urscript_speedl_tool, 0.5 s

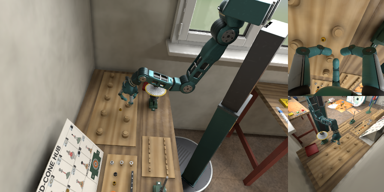R -9 824 872, 0 100 0, 97 0 -25, 26, tips 0 -21 137, 19 11 137, -19 11 137. Base. Camera 914, 7 66 75, 99 -11 0

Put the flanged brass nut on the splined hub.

speedl(in_tool([-0.014, -0.044, 0.005, 0.00, -0.01, 0.57]), a=5)
rq_move(209)
set_thumb([0.000, 0.000, 0.000])
set_index([0.000, 0.000, 0.000])
set_middle([0.000, 0.000, 0.000])
set_base([0.000, 0.000, 0.000])
